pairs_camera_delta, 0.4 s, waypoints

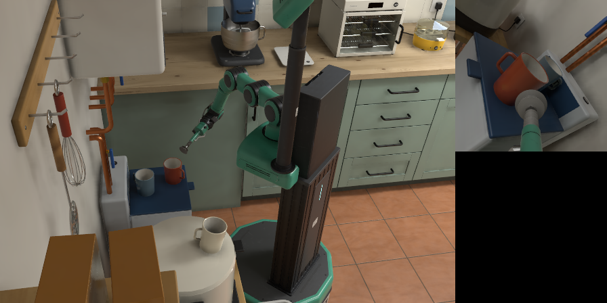R -204 -4 2191, -53 69 -50, -62 -71 -33, 40. Camera 1419, 3 -79 -61

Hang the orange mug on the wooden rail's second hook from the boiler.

position x=-1 y=+6 z=+5
